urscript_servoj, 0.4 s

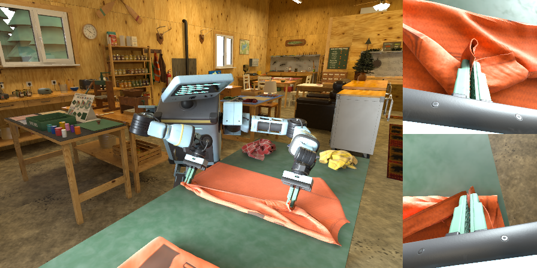R joints 135 -10 -106 109 75 -101 148, 405 44 833, 53 -31 -79, -50 -87 0, 4. L joints 69 87 -43 99 104 -44 -27, 546 481 834, 58 -34 -74, -50 -87 0, 4. Torso joints 313. Base. Camera 1402 252 1374, -95 -13 -29, -14 99 -2
servoj([2.3561, -0.1805, -1.8518, 1.9006, 1.3159, -1.7691, 2.5866]) # right
rq_move(246) # right
servoj([1.2051, 1.5133, -0.7567, 1.7316, 1.8193, -0.7664, -0.4706]) # left
rq_move(246) # left
set_torso([0.313])
set_base([0.000, 0.000, 0.0000])

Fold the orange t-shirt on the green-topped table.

servoj([2.3593, -0.1763, -1.8479, 1.9013, 1.3187, -1.7699, 2.5817]) # right
rq_move(252) # right
servoj([1.2156, 1.5072, -0.7495, 1.7313, 1.8073, -0.7851, -0.4570]) # left
rq_move(250) # left
set_base([0.000, 0.000, 0.0001])
